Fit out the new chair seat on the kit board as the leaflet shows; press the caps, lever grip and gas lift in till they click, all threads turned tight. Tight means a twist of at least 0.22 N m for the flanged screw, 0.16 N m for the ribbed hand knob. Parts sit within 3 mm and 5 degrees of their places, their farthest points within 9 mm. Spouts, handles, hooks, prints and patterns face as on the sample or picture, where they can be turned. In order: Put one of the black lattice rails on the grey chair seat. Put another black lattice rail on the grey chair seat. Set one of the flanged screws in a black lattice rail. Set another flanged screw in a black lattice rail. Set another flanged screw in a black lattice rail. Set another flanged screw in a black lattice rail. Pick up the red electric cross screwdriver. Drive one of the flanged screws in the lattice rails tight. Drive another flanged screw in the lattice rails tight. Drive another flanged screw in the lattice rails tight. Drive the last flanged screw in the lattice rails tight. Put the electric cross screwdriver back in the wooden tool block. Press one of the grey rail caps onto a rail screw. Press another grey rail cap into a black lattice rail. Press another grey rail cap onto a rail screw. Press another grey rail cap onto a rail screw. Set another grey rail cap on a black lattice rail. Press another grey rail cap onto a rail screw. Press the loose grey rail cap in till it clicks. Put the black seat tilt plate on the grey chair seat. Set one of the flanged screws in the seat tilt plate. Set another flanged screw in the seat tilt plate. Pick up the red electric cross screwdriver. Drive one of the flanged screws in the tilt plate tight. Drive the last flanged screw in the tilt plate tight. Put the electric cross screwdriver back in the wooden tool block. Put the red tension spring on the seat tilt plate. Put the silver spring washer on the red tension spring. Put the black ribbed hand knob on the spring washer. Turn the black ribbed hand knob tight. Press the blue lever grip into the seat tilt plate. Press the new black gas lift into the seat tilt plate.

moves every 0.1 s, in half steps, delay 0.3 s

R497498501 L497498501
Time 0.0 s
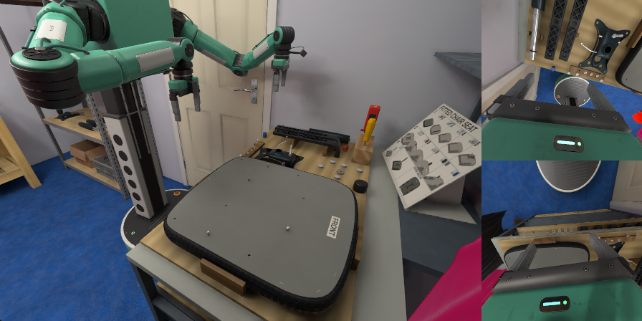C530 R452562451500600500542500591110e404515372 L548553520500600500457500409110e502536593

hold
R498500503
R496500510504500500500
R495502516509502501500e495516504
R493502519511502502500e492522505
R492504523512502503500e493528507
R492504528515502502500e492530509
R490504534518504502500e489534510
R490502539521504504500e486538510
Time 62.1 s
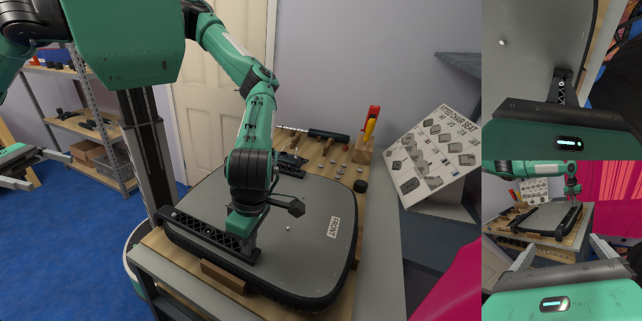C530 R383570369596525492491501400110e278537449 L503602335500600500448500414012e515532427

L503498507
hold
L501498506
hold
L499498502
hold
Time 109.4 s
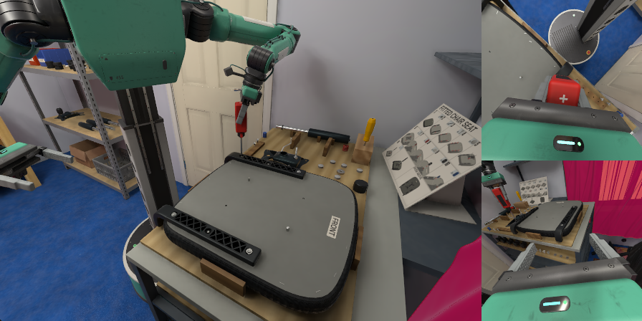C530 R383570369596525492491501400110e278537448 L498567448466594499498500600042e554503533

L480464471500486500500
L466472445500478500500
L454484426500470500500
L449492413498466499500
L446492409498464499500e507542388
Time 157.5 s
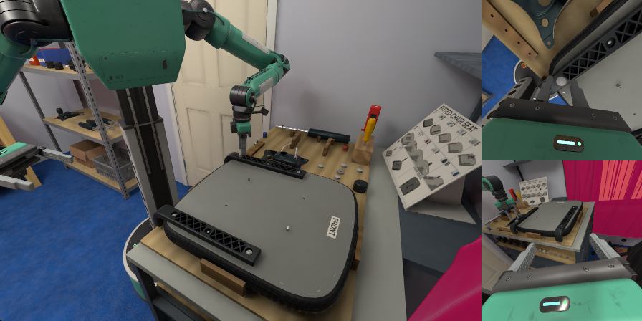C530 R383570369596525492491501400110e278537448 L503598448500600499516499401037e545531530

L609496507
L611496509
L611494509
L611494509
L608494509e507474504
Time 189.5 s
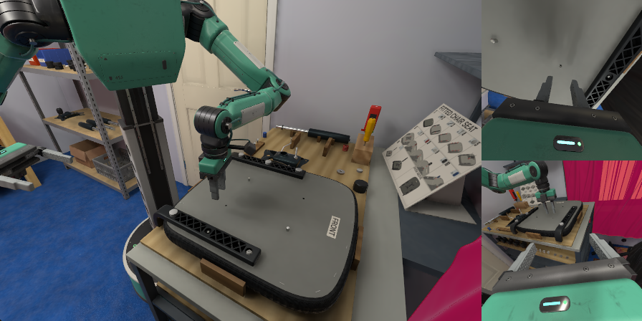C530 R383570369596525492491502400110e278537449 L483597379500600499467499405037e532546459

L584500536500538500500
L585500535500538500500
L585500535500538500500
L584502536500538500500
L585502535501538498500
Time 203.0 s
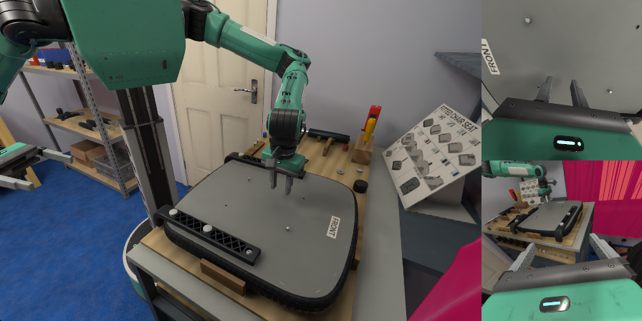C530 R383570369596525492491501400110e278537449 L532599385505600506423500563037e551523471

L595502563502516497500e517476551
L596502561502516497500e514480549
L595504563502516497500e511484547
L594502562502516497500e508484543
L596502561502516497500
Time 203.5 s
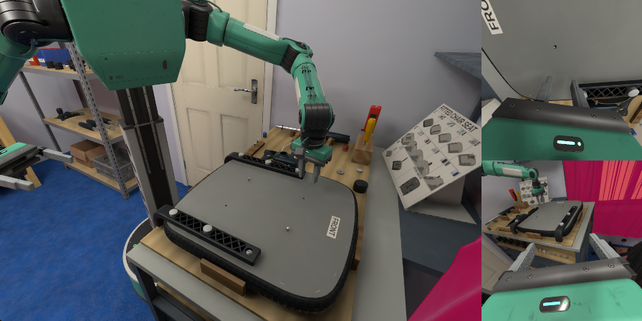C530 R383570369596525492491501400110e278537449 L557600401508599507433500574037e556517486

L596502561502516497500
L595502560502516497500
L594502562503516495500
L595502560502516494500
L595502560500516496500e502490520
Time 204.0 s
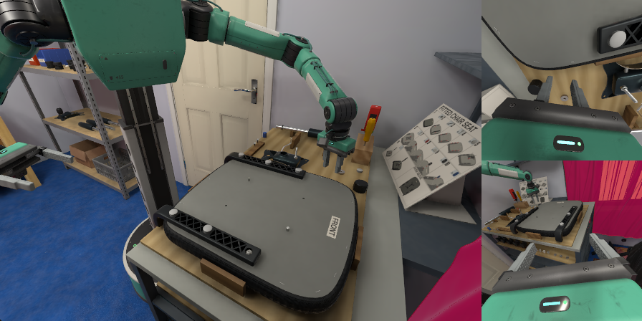C530 R383570369596525492491501400110e278537449 L583601417511599508445500584037e558513498

L595502560502516497500e502492508
L593502559502516497500e500498504
L588508556500516496500e498506499
L574520547500514496500e498512489
L552536533500510496500
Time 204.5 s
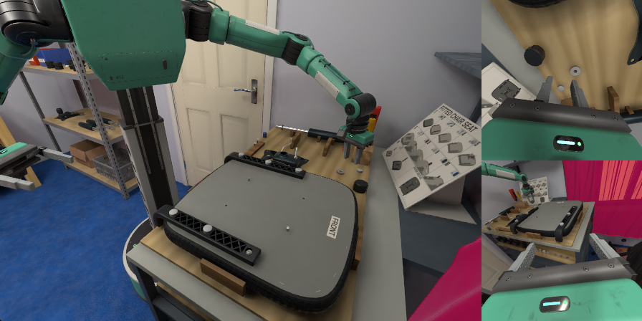C530 R383570369596525492491501400110e278537449 L608602433515599507458500591037e558511504

L529544518
L511538509501502498500
L499522502
hold
hold
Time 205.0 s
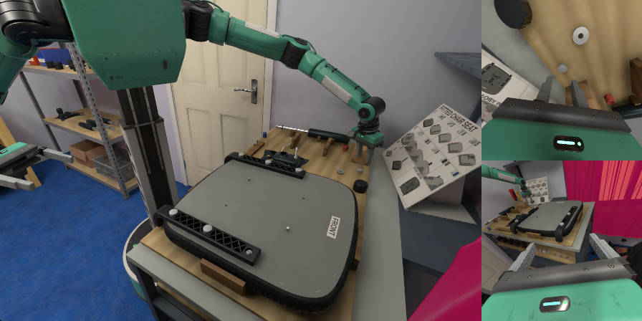C530 R383570369596525492491501400110e278537449 L626610444518598506467500595037e557516501

hold
hold
L500498500
hold
hold
hold
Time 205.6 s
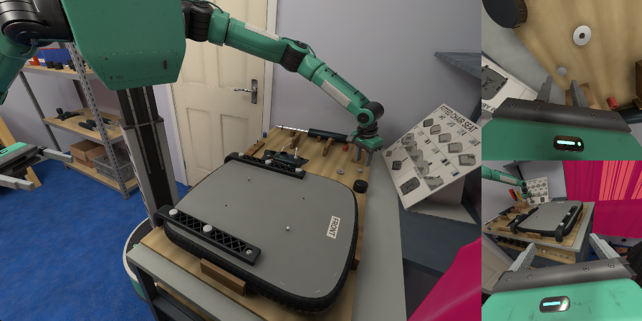C530 R383570369596525492491501400110e278537449 L626613444518598507468500595037e557517499

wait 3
L496496500
L494496498
hold
L497498501
hold
hold
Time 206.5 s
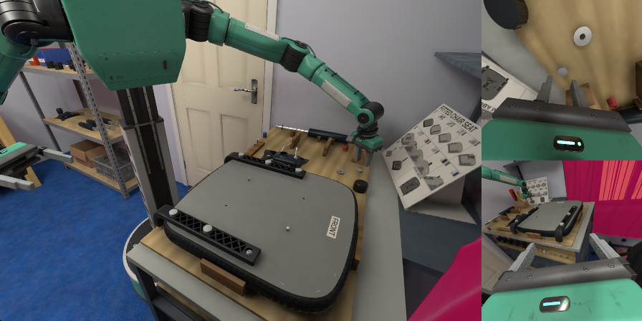C530 R383570369596525492491501400110e278537449 L625613443518598507468500595037e557517499

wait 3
L499510502
L501522503
L499530502
L498530499
L497528501
L499518502
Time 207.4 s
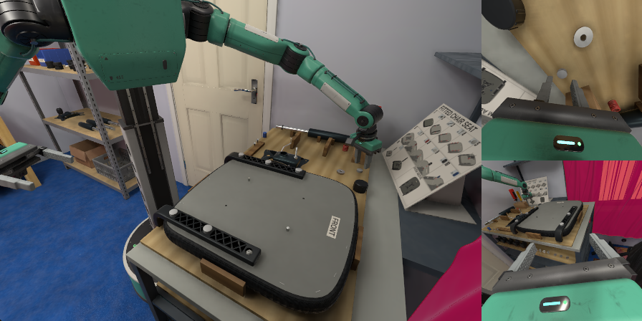C530 R383570369596525492491501400110e278537449 L626617444518598507468500595037e556519498

L499508502
hold
hold
hold
L497496501500500500463
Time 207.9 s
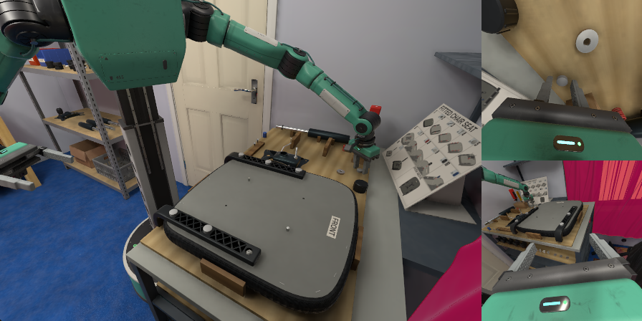C530 R383570369596525492491501400110e278537449 L626622443518598506468500595037e555523494

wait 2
L499498502
L499494502
L497486501
L493464496
L482436487
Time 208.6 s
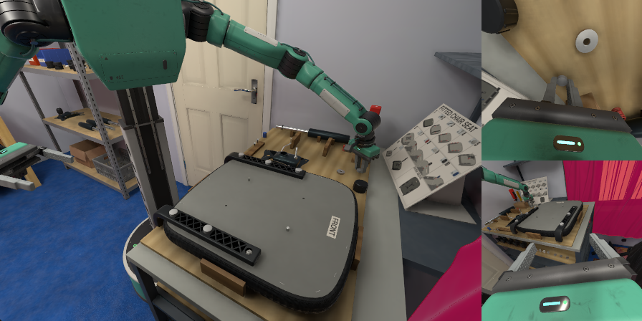C530 R383570369596525492491501400110e278537449 L626622443518598507468500595021e555523494

L466422471
L447432457e512460522
L430450442e508470505
L423468435e504484493
L419480430e501494484
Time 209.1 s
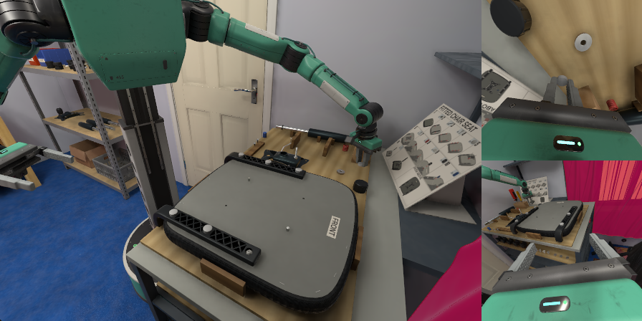C530 R383570369596525492491501400110e278537449 L623611441519598506468500595021e557517500

L417486429
L416488430
L418490431
L419490430
L419490430
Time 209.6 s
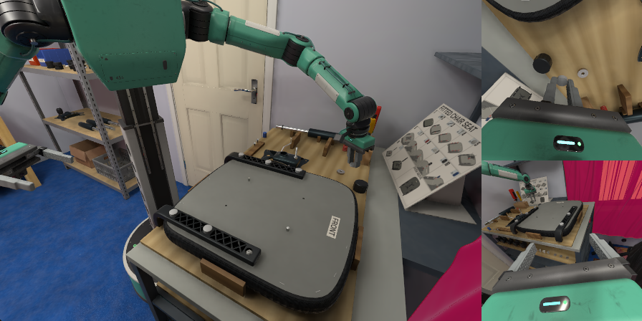C530 R383570369596525492491501400110e278537449 L603603423519598507468500595021e558512499

L418488431e493504451
L418488431e492504445
L418490431e489506443
L417490429
L419488430
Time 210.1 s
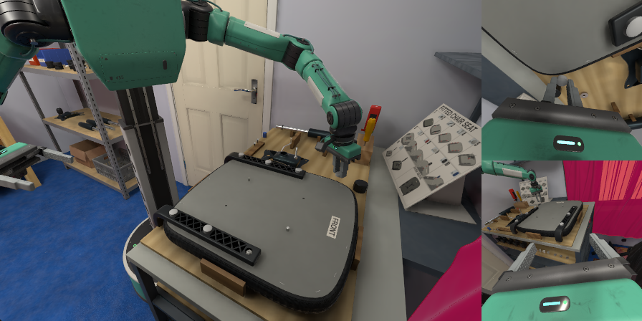C530 R383570369596525492491501400110e278537449 L582601405519598507468500595021e557515488

L418490431
L420490433
L420490433498500499500
L419490430e469504429
L418490431e465502424
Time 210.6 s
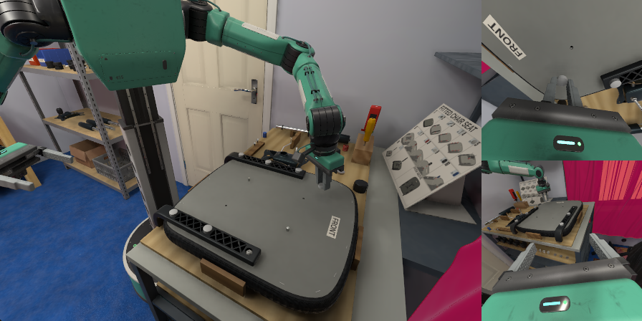C530 R383570369596525492491501400110e278537449 L561598386519598507468500595021e553517472

L418488431
L420488433
L421488431
L421490431
L420490433
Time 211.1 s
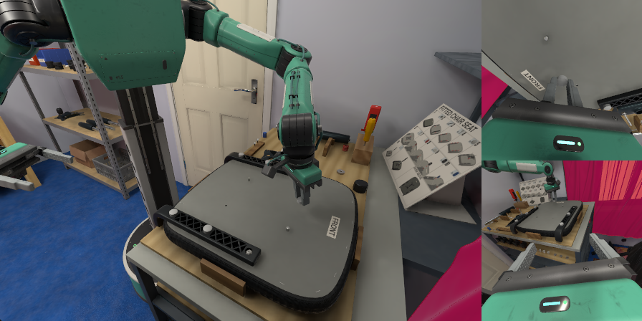C530 R383570369596525492491501400110e278537449 L540596367520598506468500595021e545519453

L420490433e437496427
L423490435
L426490437
L436500448
L454514464
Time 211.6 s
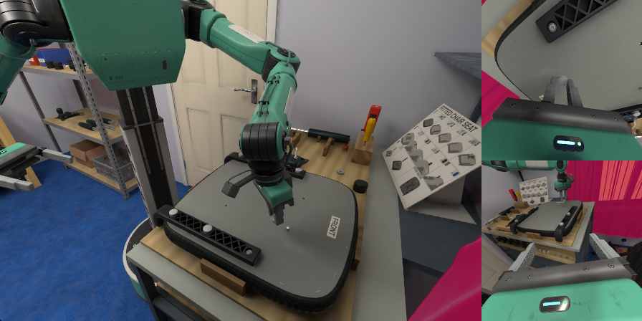C530 R383570369596525492491501400110e278537449 L519593348519598507468500595021e531520434

L474526481
L490528494
L499522502
hold
L501500503500498500500
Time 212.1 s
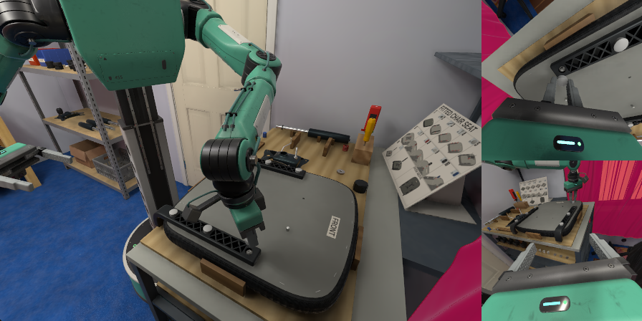C530 R383570369596525492491502400110e278537449 L504596336520598507468500595021e515521421

hold
hold
hold
hold
hold
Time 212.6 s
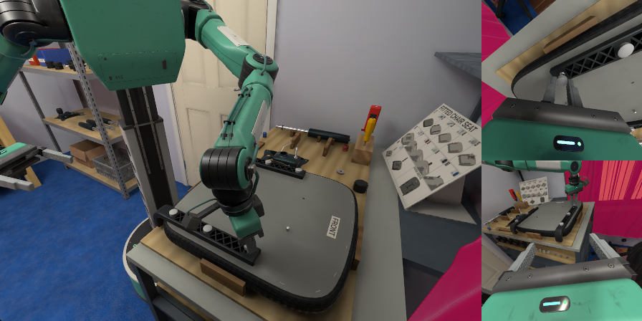C530 R383570369596525492491502400110e278537449 L504599335519598507467500594021e513523420

hold
hold
L504498505
hold
hold
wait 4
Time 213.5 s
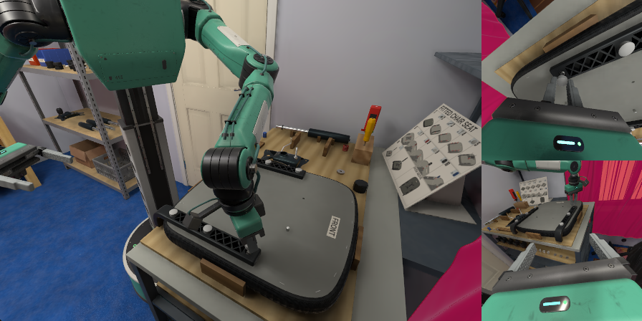C530 R383570369596525492491502400110e278537449 L504599336519598507467500594021e514523421

L499506502
L499514502
L499520502
L499520502
L499522502
L502522504
L502524504
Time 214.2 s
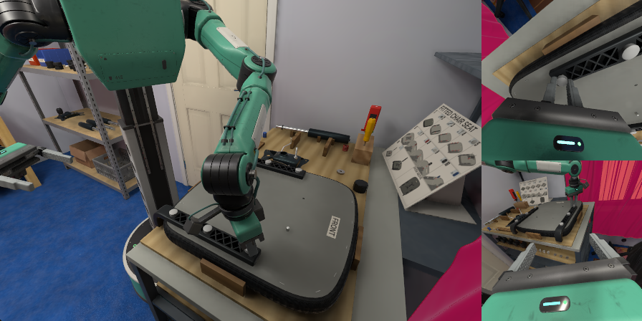C530 R383570369596525492491502400110e278537449 L504602335519598507467500594021e512524420

hold
hold
L501516503
L501508503
L501502503
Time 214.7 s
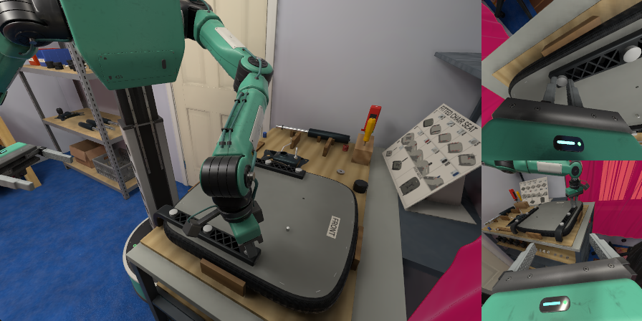C530 R383570369596525492491501400110e278537448 L504603335520598507467500594021e511525420

L501496503
L499494502
L499492502
hold
hold
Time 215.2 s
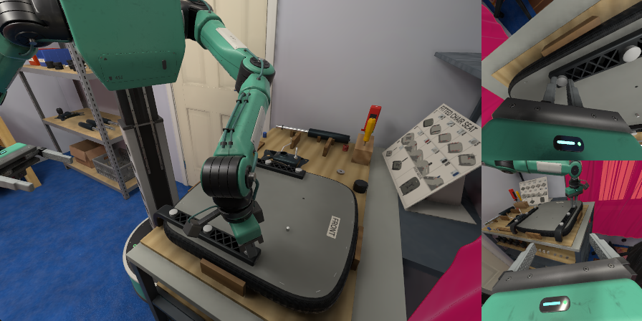C530 R383570369596525492491502400110e278537448 L504603335519598507467500594021e511525420

L499492502498500499516
hold
hold
hold
L502494504
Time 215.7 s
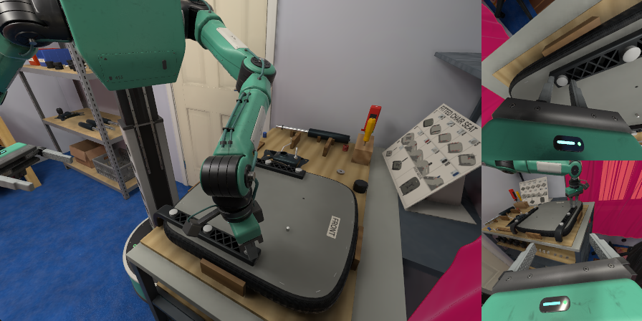C530 R383570369596525492491502400110e278537449 L504602335520598506467500594037e512525420

L501482503e507486497
L493468507498500503500
L478460517498500506500
L457460530498500511500
L433466543496500514500
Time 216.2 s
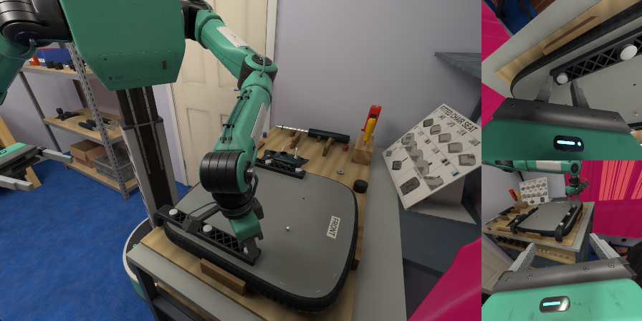C530 R383570369596525492491502400110e278537449 L504600335520598506467500594037e513523420

L420474551494500517500
L415478555493500519500
L427488548494500517500e521516527
L444506536496500514500
L467520522499500509500
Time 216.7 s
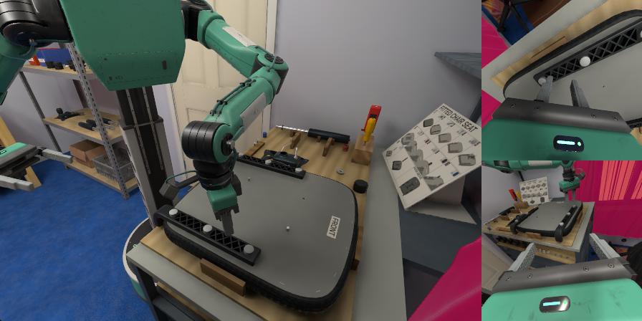C530 R383570369596525492491502400110e278537449 L488591344508600502467501594037e522523427

L486528510
L497522505
hold
hold
hold
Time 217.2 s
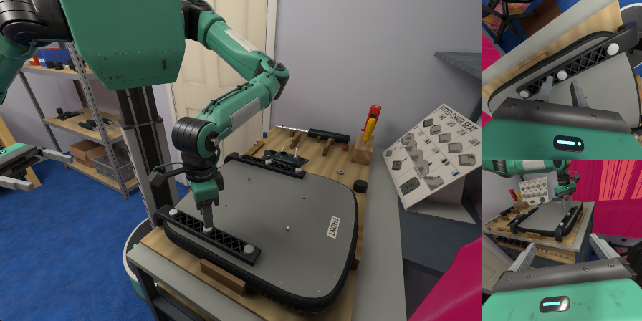C530 R383570369596525492491502400110e278537449 L478595351500600500467500594037e524528432

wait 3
L501508503
L501520503
L501528503
L499528502
L499522502
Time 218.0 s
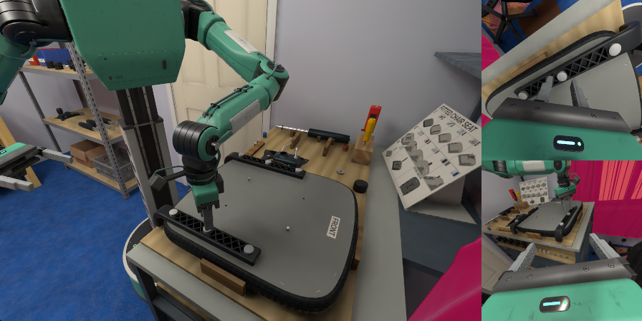C530 R383570369596525492491502400110e278537449 L478596351500600500467500594037e524529432

L501516503
hold
hold
hold
L501498503500500500463
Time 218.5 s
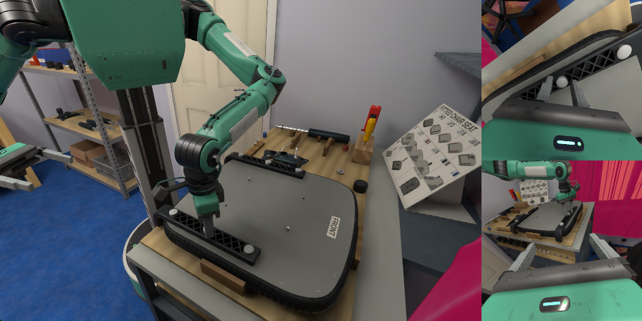C530 R383570369596525492491502400110e278537449 L478603351500600500467500594037e522532432

hold
hold
hold
L501504503
L501512503
L501520503
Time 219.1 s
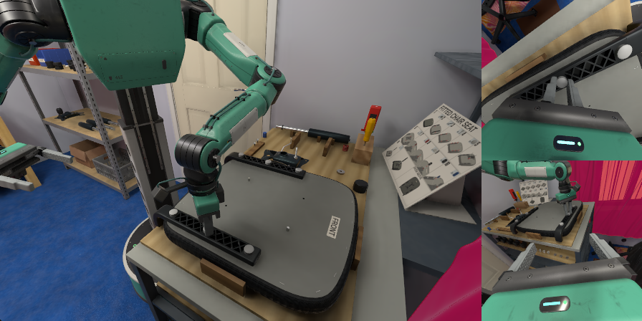C530 R383570369596525492491502400110e278537449 L478603351500600500467500594021e522532432

L501530503
L501534503
hold
hold
L501524503
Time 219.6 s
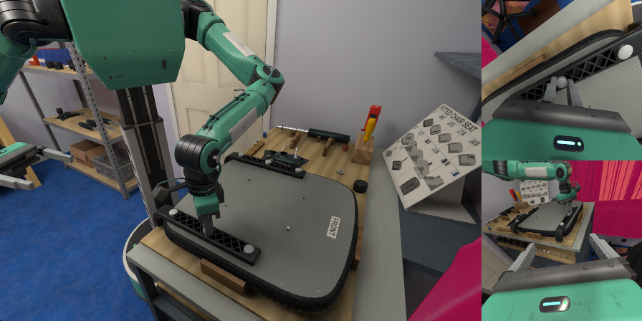C530 R383570370596525492491501400110e278537449 L478603351500600499467501594021e521532432

L501514503
L501506503
L501500503
L501496503
hold
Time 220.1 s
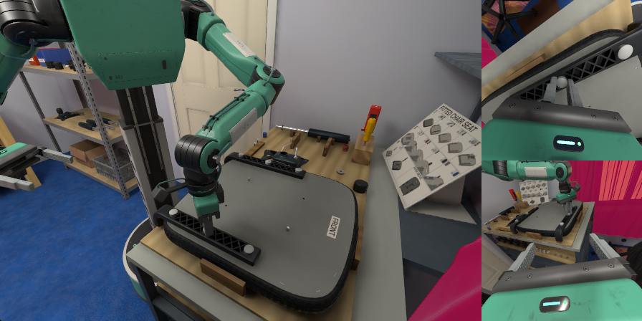C530 R383570369596525492491501400110e278537448 L478603351500600500467500594021e521532432

hold
L501496503500500500540
L501496503500500500540
L501496503500500500540
L501498503500500500540
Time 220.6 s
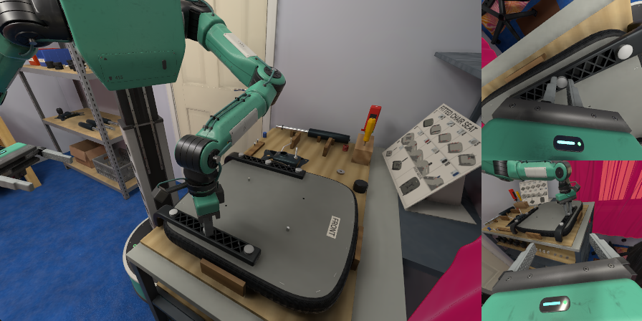C530 R383570369596525492491502400110e278537449 L478603351500600500467500594021e521533432

hold
hold
hold
hold
L501492503
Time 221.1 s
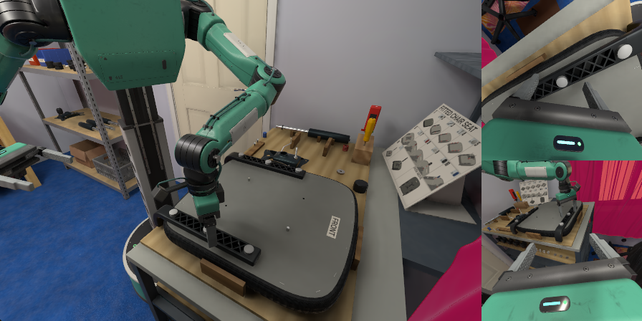C530 R383570369596525492491502400110e278537449 L478603351500600500467500594091e521532432

L501482503
L505470510497496501500
L514466523498488499500e528486515
L526470540500478500500e538490529
L536482556502468501500e544500547
L541494566502464501500e545508559
L542498569500462500500e545508564
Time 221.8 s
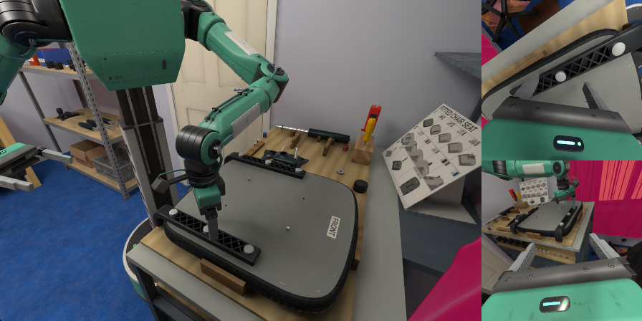C530 R383570369596525492491502400110e278537449 L479598353500600499464501593091e525530434

L542498569500462500500
L542498569500460500500
L543498567500462500500
L542500569502462501500
L542500569502462501500
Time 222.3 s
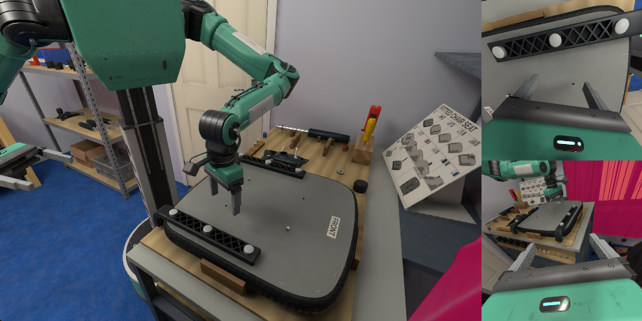C530 R383570369596525492491501400110e278537449 L489595369500600499436501577091e536531449

L543498567500462500500
L542498569500462500500
L543498567500462500500
L543500567500462500500
L541500566500462500500e522486571
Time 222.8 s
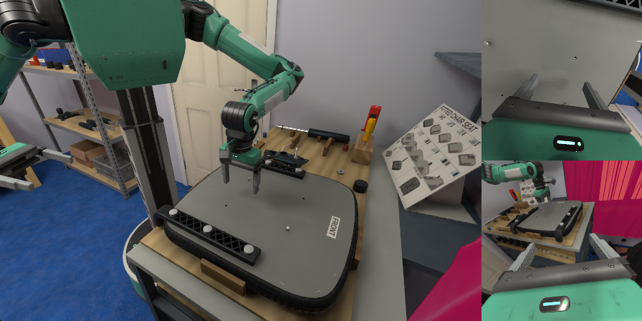C530 R383570369596525492491501400110e278537449 L499595384500600500415500553091e545533468

L540498568502462501500
L540498568502462501500
L542498569500462500500
L543498567500462500500
L541498566500462500500
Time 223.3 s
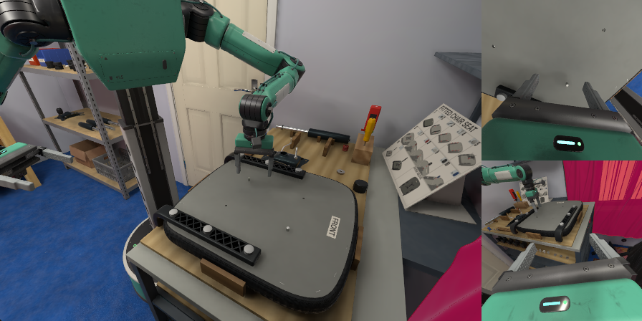C530 R383570369596525492491501400110e278537449 L511595404500600499401500516091e551530488

L541498566500462500500
L541498566500462500500
L542500569502462501500
L540498568500462500500
L540498568500462500500
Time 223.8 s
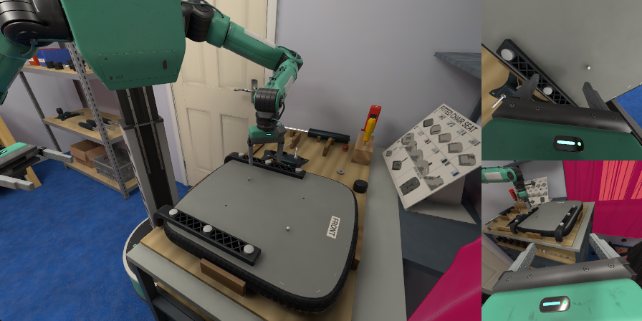C530 R383570369596525492491501400110e278537449 L522595421500600499402500481091e553526508

L541498566500462500500
L541498566500462500500
L541498566500462500500
L541498566500462500500
L540500568500462500500
